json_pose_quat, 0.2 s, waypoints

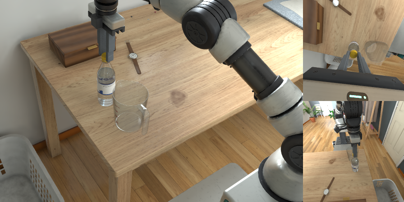R 667 164 219, 1 0 -100, -100 -8 -1, 30. Camera -149 636 946, 54 -46 -70, -58 -81 8
{"arm": {"position": [0.667, 0.164, 0.219], "rotation": [0.006, -0.736, 0.677, -0.003], "gripper": 0.030}}

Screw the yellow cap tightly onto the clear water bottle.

{"arm": {"position": [0.667, 0.163, 0.209], "rotation": [0.000, -0.732, 0.681, -0.001], "gripper": 0.000}}
